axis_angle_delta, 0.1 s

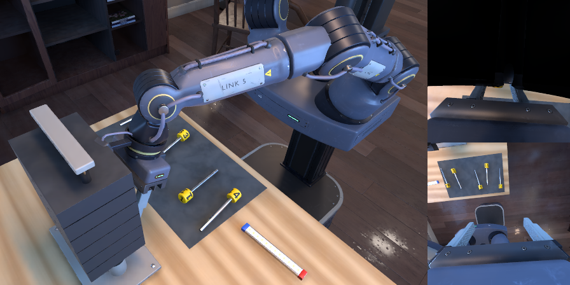R 407 -183 414, 0 0 -100, 0 -100 0, 110. L 737 81 89, 38 1 -92, 2 -100 0, 51. Camera 866 431 601, -50 -51 -70, -75 66 6

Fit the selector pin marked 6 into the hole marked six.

right position: 0.0 0.0 0.0; rotation: -0.24 -0.95 0.19 0.1
left position: -0.1 0.1 0.0
